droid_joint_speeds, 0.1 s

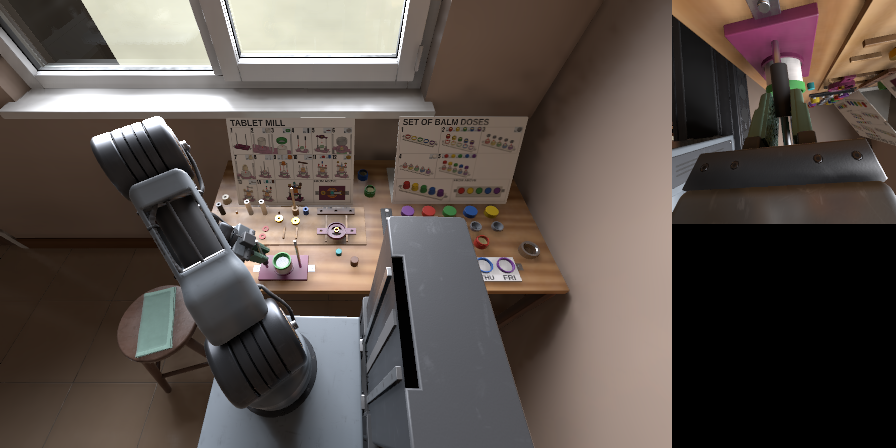R joints 54 49 115 -43 52 -17, 166 -314 817, -66 -2 -75, 2 -100 0, 17. Torso joints 529. Base. Head -89 54. Camera -58 93 1547, 1 -58 -81, -100 -2 0

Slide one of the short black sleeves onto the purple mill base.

[0.00, 0.20, -0.10, -0.06, -0.07, 0.10, 0.86, 0.000, 0.000, 0.000, 0.00, 0.00, 0.00]
